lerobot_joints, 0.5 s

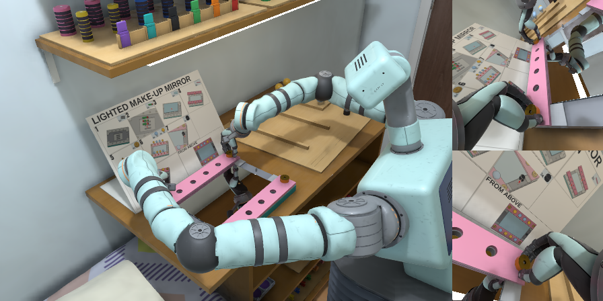R joints 113 33 -79 85 97 -113 136, 635 -5 46, 0 0 -100, 92 -39 0, 18, tips 6 24 104, 18 55 105, 3 54 104. L joints 91 75 -63 78 136 -73 -20, 654 279 47, 0 -1 -100, -51 86 -1, 19, tips 19 -23 104, 16 -56 105, 3 -54 105. Torso joints 96. Base. Camera -12 802 754, 53 -64 -56, -79 -61 -5
{"right_j1.pos": 113.2, "right_j2.pos": 33.3, "right_j3.pos": -78.8, "right_j4.pos": 84.7, "right_j5.pos": 97.5, "right_j6.pos": -113.1, "right_j7.pos": 135.8, "right_grip.pos": 23, "right_thumb_x.pos": 5.8, "right_thumb_y.pos": 23.7, "right_thumb_z.pos": 103.6, "right_index_x.pos": 18.3, "right_index_y.pos": 55.4, "right_index_z.pos": 105.2, "right_middle_x.pos": 3.2, "right_middle_y.pos": 54.1, "right_middle_z.pos": 104.2, "left_j1.pos": 90.6, "left_j2.pos": 74.7, "left_j3.pos": -63.3, "left_j4.pos": 77.8, "left_j5.pos": 136.3, "left_j6.pos": -72.7, "left_j7.pos": -20.4, "left_grip.pos": 24, "left_thumb_x.pos": 18.9, "left_thumb_y.pos": -23.4, "left_thumb_z.pos": 104.4, "left_index_x.pos": 16.5, "left_index_y.pos": -56.3, "left_index_z.pos": 105.0, "left_middle_x.pos": 3.3, "left_middle_y.pos": -54.0, "left_middle_z.pos": 104.9, "t1.pos": 95.7, "forward.pos": 0.0, "left.pos": 0.0, "turn_left.pos": 0.0}

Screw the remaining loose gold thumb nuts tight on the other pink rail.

{"right_j1.pos": 114.6, "right_j2.pos": 31.5, "right_j3.pos": -80.4, "right_j4.pos": 82.1, "right_j5.pos": 100.6, "right_j6.pos": -115.9, "right_j7.pos": 140.9, "right_grip.pos": 3, "right_thumb_x.pos": 16.9, "right_thumb_y.pos": 39.9, "right_thumb_z.pos": 99.7, "right_index_x.pos": 17.1, "right_index_y.pos": 44.2, "right_index_z.pos": 102.0, "right_middle_x.pos": 3.4, "right_middle_y.pos": 51.3, "right_middle_z.pos": 103.2, "left_j1.pos": 90.4, "left_j2.pos": 73.4, "left_j3.pos": -62.3, "left_j4.pos": 75.3, "left_j5.pos": 139.0, "left_j6.pos": -76.0, "left_j7.pos": -24.6, "left_grip.pos": 5, "left_thumb_x.pos": 12.5, "left_thumb_y.pos": -38.5, "left_thumb_z.pos": 99.4, "left_index_x.pos": 17.0, "left_index_y.pos": -46.3, "left_index_z.pos": 101.8, "left_middle_x.pos": 4.2, "left_middle_y.pos": -49.1, "left_middle_z.pos": 103.0, "t1.pos": 95.8, "forward.pos": -0.1, "left.pos": -0.1, "turn_left.pos": 0.0}
